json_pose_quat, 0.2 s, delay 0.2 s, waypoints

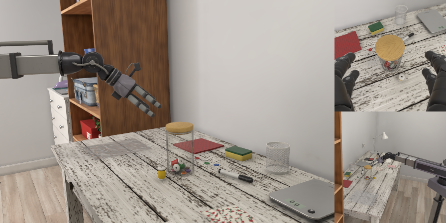R 437 -776 256, 34 -68 -65, -90 -45 0, 122, tips 19 -69 146, 18 69 146, -18 69 147, -18 -69 146. Camera -626 -1162 458, 94 29 -20, 29 -96 -4
{"arm": {"position": [0.437, -0.776, 0.256], "rotation": [0.220, 0.771, -0.479, 0.358], "gripper": 0.122, "thumb": [0.019, -0.069, 0.146], "index": [0.018, 0.069, 0.146], "middle": [-0.018, 0.069, 0.147], "ring": [-0.018, -0.069, 0.146]}}

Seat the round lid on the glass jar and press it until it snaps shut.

{"arm": {"position": [0.436, -0.774, 0.257], "rotation": [0.221, 0.770, -0.480, 0.357]}}
